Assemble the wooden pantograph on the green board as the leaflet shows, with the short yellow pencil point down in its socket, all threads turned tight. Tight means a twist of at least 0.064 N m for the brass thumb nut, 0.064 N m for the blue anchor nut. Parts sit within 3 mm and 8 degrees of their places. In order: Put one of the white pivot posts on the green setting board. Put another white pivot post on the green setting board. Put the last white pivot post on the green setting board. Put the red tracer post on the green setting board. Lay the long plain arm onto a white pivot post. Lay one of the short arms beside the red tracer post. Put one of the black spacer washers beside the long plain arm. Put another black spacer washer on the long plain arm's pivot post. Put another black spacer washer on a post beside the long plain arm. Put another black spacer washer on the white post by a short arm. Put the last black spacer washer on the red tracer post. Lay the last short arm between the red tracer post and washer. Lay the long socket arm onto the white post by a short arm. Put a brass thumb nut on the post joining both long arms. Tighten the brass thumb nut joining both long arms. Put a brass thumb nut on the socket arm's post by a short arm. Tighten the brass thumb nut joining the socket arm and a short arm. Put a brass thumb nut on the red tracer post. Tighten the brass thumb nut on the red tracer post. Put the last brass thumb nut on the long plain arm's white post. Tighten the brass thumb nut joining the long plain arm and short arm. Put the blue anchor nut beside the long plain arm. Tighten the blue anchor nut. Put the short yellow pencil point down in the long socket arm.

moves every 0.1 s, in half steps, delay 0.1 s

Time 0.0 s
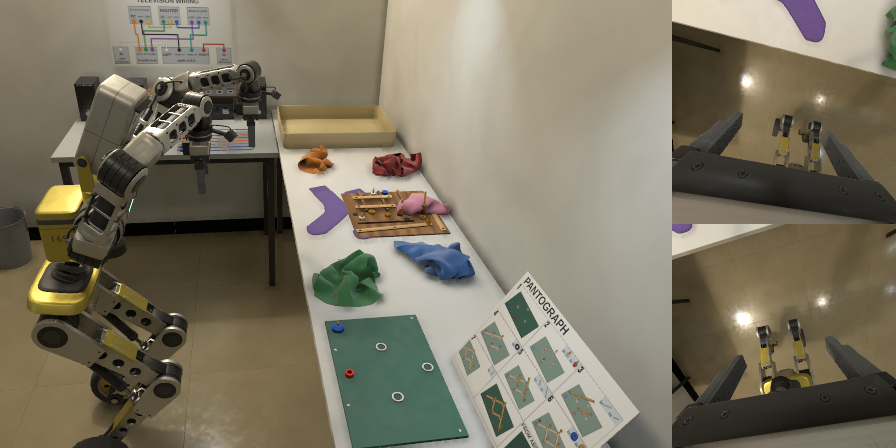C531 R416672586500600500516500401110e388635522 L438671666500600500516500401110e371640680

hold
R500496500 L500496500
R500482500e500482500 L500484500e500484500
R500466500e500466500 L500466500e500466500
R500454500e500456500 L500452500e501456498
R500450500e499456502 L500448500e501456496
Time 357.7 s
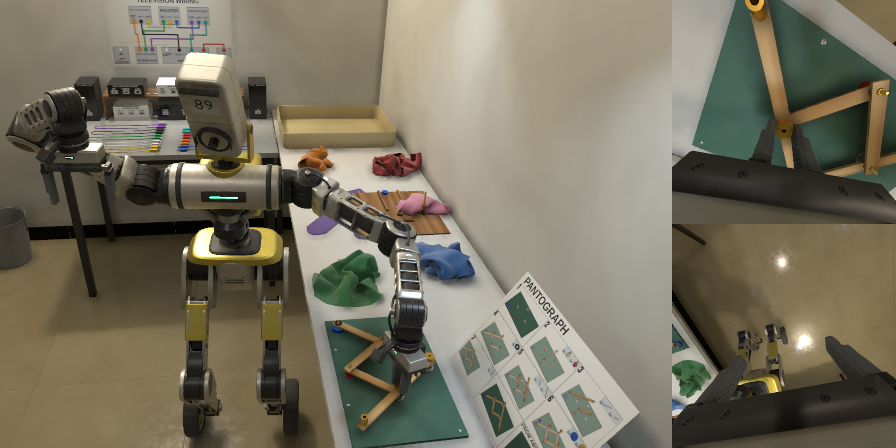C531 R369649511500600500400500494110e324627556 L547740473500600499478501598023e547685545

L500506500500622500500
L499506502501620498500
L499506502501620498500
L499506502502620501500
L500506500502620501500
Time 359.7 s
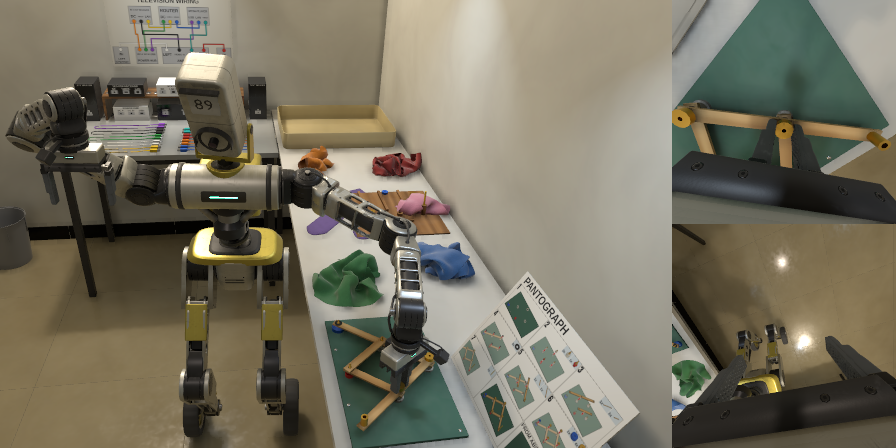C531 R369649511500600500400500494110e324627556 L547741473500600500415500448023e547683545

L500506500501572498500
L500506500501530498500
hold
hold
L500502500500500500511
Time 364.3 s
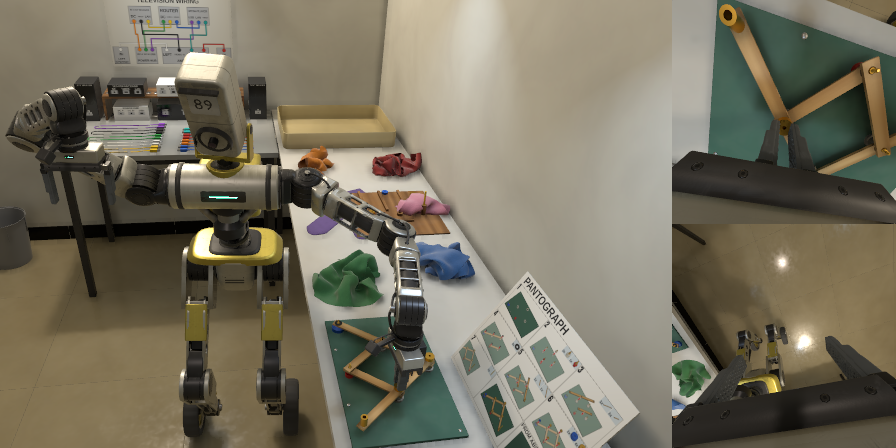C531 R369649512500600500400500494110e324627556 L547739473501600499500501600014e547685545

L499538502502622501500
L499538502502622501500
L499538502502622501500
L499538502504622500500
L499538502504624500500
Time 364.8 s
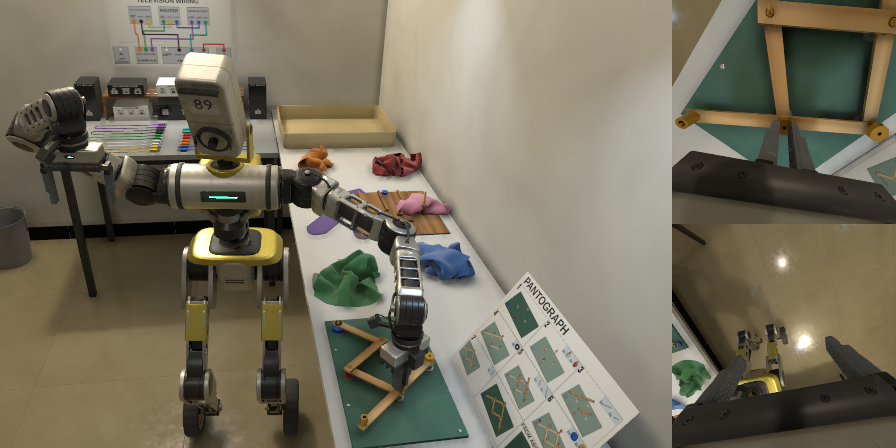C531 R369649512500600500400500494110e324627556 L547739473500600499583501556014e547685545

L501538503502624501500
L501538503502622501500
L501538503502622501500
L501538503504622500500
L503538503503622499500
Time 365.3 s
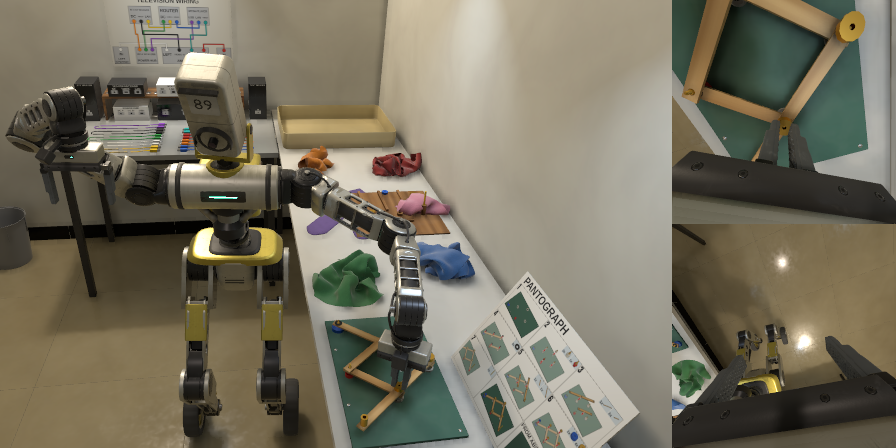C531 R369649512500600500400500494110e324627556 L547739473500600499581499442014e547684545

L503538503503622499500
L503538503503622499500
L503538503504624500500
L503538503504624500500
L503538503503622499500e500504500
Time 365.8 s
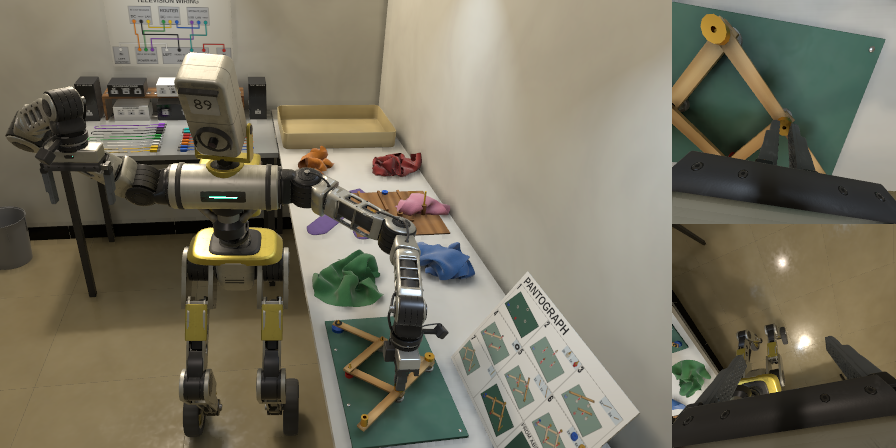C531 R368649512500600500400500494110e324627556 L547739473500600499497499400014e547683545

L503538503502622501500e501502503
L501538503502624501500
L502538501503624499500
L502538501503616499500
L501538503503574499500
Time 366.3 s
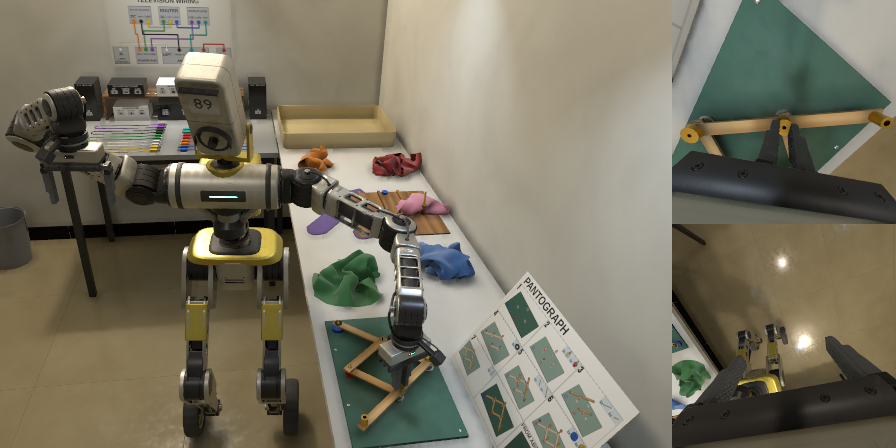C531 R369649512500600500400500494110e323627556 L547739473500600499410500457014e547682545

L501538503502530501500
hold
hold
hold
hold
L501498503
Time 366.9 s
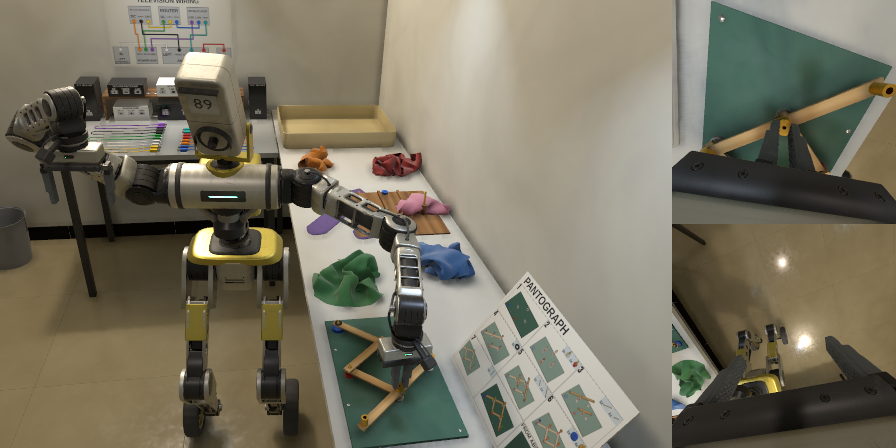C531 R369649512500600500400500494110e323627556 L547739473500600499403500477014e548682545

L501458503
L501418503
L498402510500498500520
L498424527500480500500
L500452545500458500500
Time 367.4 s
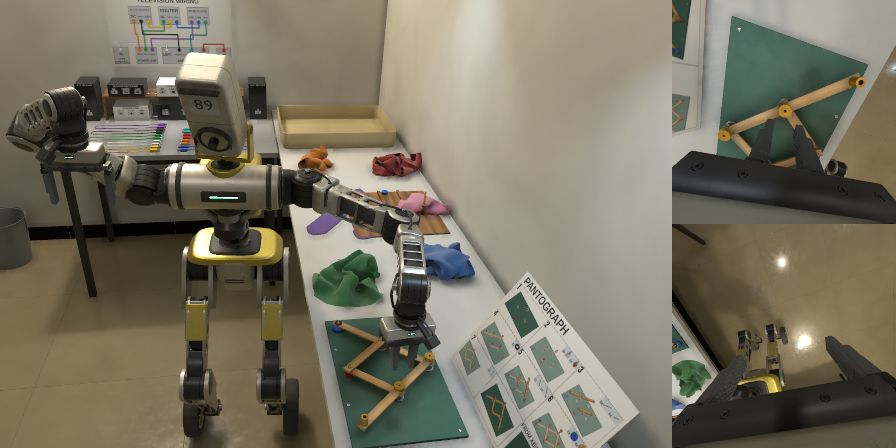C531 R369649511500600500400500494110e324627556 L547723475500600500403500476034e549677546

L499476564502442501500
L497490574502436501500
L497500576502432501500
L498502578501432503500
L497502580501432503500
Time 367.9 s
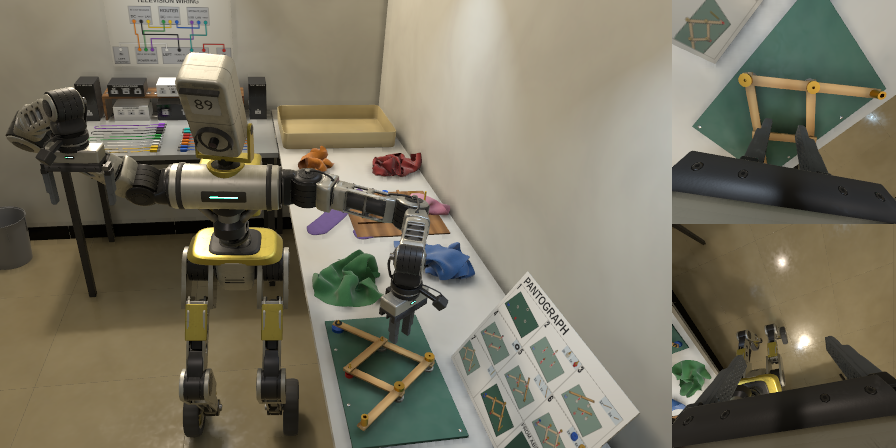C531 R369649511500600500400500494110e324627556 L546718492500600500431500428034e557675561

L497502580500432500500
L496500578500432500500
L498502578501430503500
L498502578501432503500
L497500574501436503500
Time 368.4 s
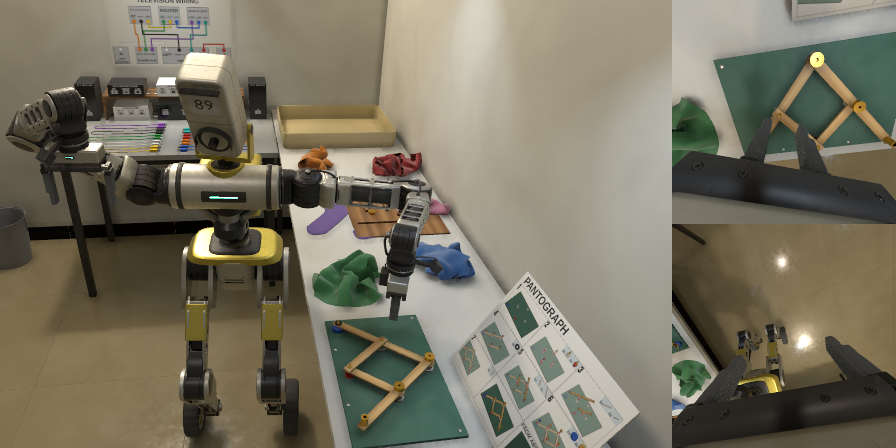C531 R369649511500600500400500494110e324627556 L545718516499600500492499400034e562673586

L497500557501450503500
L498502538502466501500
L499502519502482501500
hold
hold
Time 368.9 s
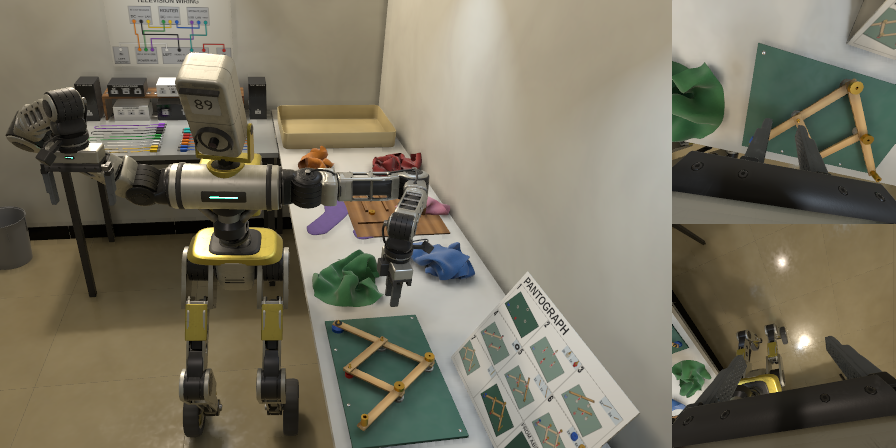C531 R369649511500600500400500494110e324627556 L545718525498600500520500402034e562671595

L500500500
hold
B500500505
B500500513
B500500523
L502500501 B500500532
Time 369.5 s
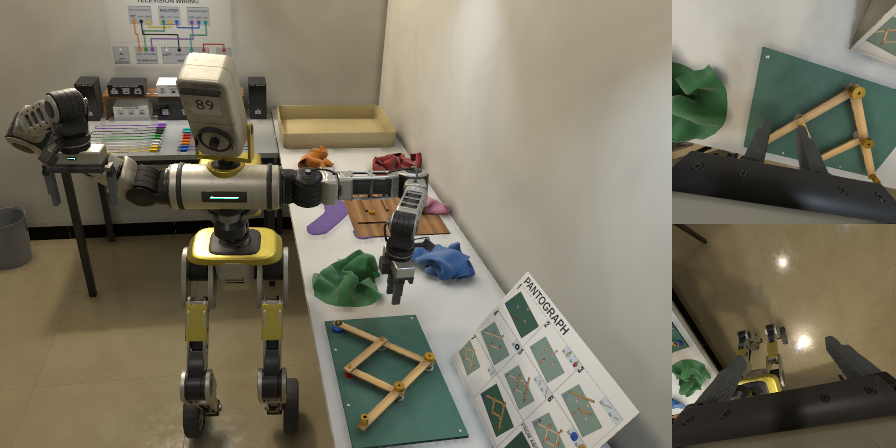C531 R371649510500600500400500492110e324627554 L547718528498600500523500403034e562671597

R503500499 B500500541
B500500549
B500500557
L501502503 B500500564
B500500569
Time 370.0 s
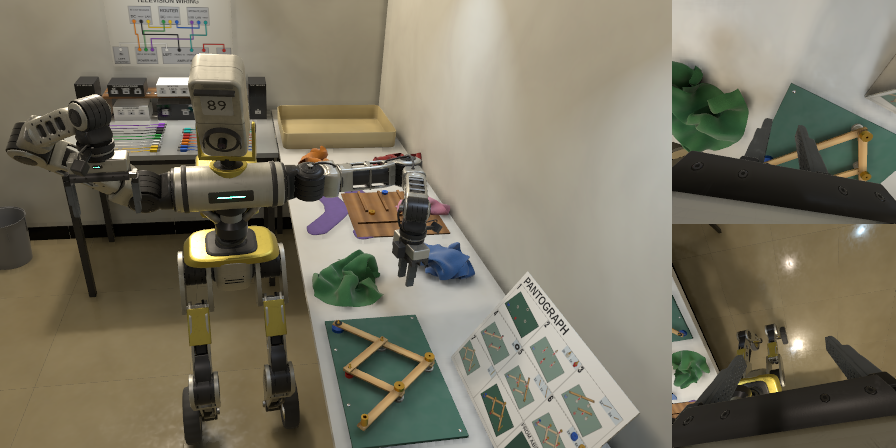C531 R390649499500600500404500472110e336627533 L558718553498600500542500409034e559671625

L499500502500498500500 B500500574
L500500500 B500500578
B500500580
B500500582
B500500583
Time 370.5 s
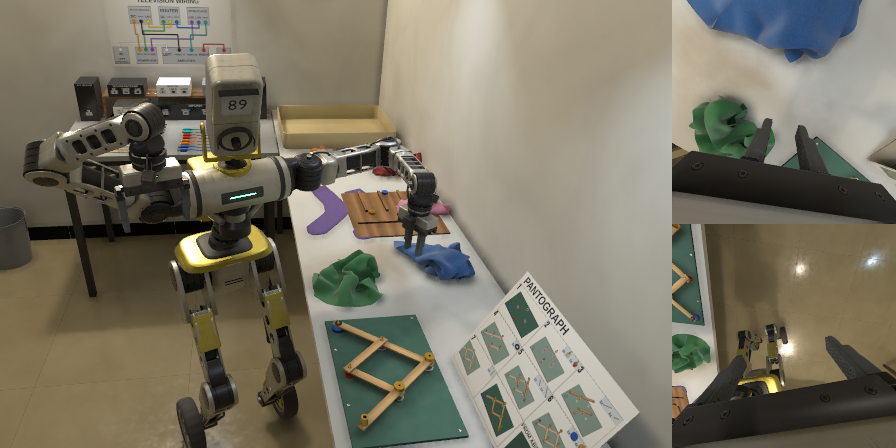C531 R420649492500600500416500446110e358627508 L566718591499600499567500425034e546671660

B500500582
B500500580
B500500577
B500500573
B500500568
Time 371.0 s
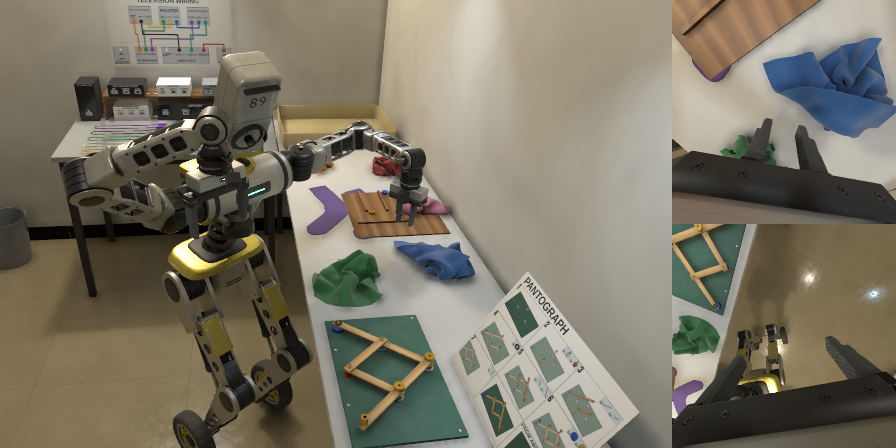C531 R449649493500600500433500425110e382627493 L563718627499600499584500446034e527671686

B500500562
B500500556
B500500548
B500500540
L501500498 B500500530
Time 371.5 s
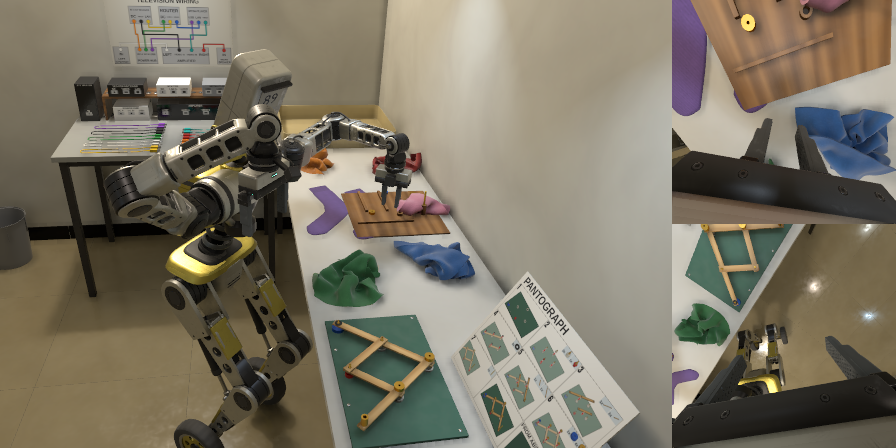C531 R472649499500600500452500412110e409627484 L553718656499600498594500466034e502671707

B500500521
R498500499 L501500498 B500500512
L501500498500502500500
R498500499
hold
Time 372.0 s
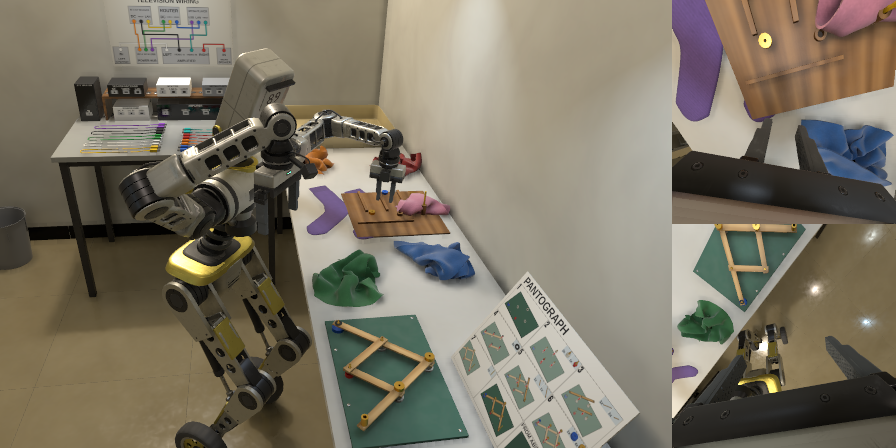C531 R475649501500600500455500410110e414627484 L551718660499600498595500469034e498671710

hold
hold
L498500510500486500500
L496500522500470500500
L493500534500452500500
L491500541500440500500
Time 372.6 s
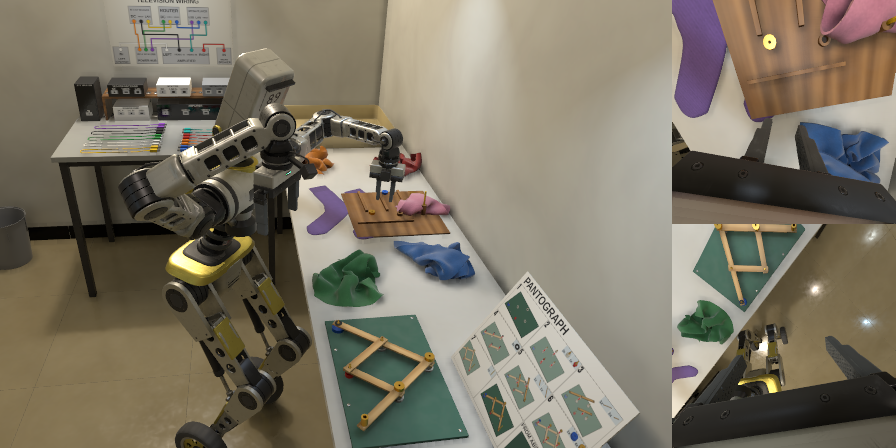C531 R475649501500600500455500410110e414627484 L550718663499600498599500483034e495670711

L490500548502434501500
L490500548502432501500
L490500548500432500500
L490500548500432500500
L490500548502432501500e469496507
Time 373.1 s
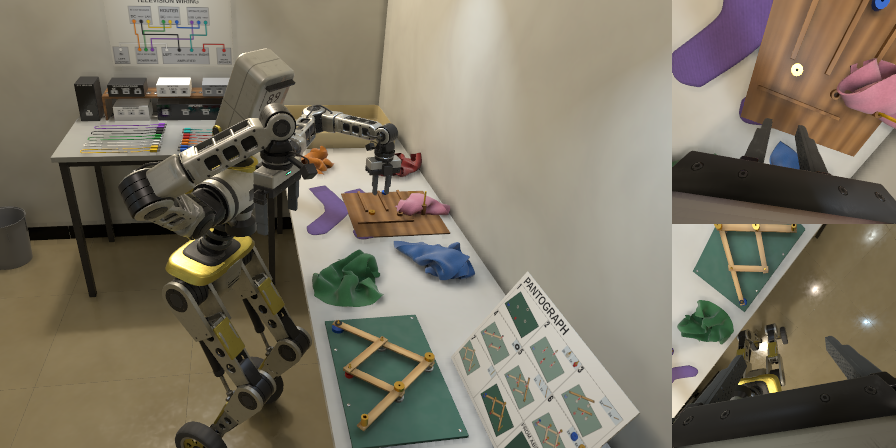C531 R475649501500600500455500410110e414627484 L548718674500600499593501538034e487668713

L491500546502432501500e472500506
L492504544502432501500e472498506
L492510542500434500500e473492504
L492524538500442500500e475492503
L493538534502452501500e484498502
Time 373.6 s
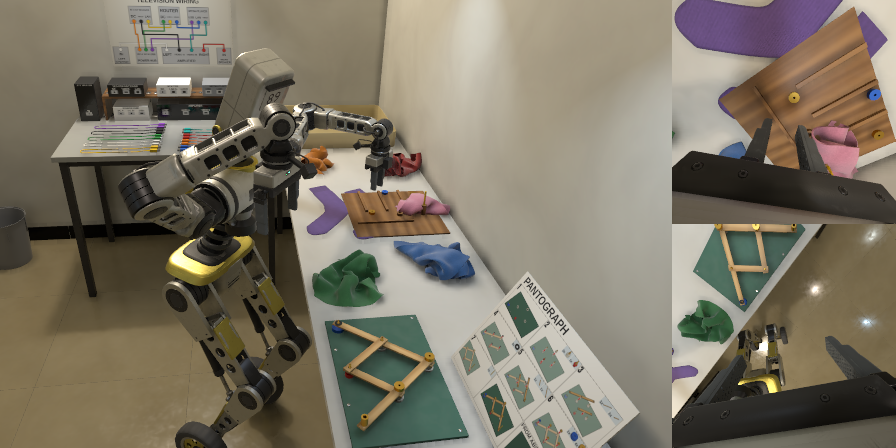C531 R475649501500600500455500410110e414627484 L545719686500600499553501585034e479666715

L495562524502472501500
L498580512
L499574504
L500550500
L500526500
